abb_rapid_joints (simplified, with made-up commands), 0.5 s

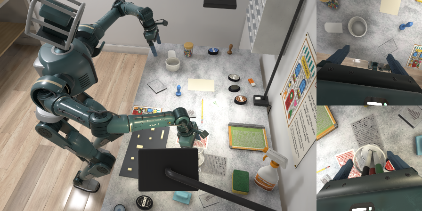R joints 100 28 -107 52 96 -68 -147, 685 -267 89, 34 0 -94, -16 -99 -5, 101. L joints 110 72 -88 119 -86 95 47, 414 312 183, 27 0 -96, 0 -100 0, 110. Torso joints 264. Base. Camera 663 -948 1086, -13 67 -73, 98 18 -2
T_ROB_R: MoveAbsJ [99.7,28.3,-106.6,51.7,96.2,-67.9,-146.5], v10, fine, tool0;
T_ROB_R: g_MoveTo 100.9;
T_ROB_L: MoveAbsJ [110.1,72.2,-87.8,119.3,-85.6,95.0,47.5], v10, fine, tool0;
T_ROB_L: g_MoveTo 110.0;
Set_torso [263.6];
Set_base [0.0,0.0,0.0];

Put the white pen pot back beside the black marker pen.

T_ROB_R: MoveAbsJ [99.7,28.3,-106.5,51.6,96.2,-67.9,-146.5], v10, fine, tool0;
T_ROB_R: g_MoveTo 90.0;
Set_base [0.0,-0.1,0.0];
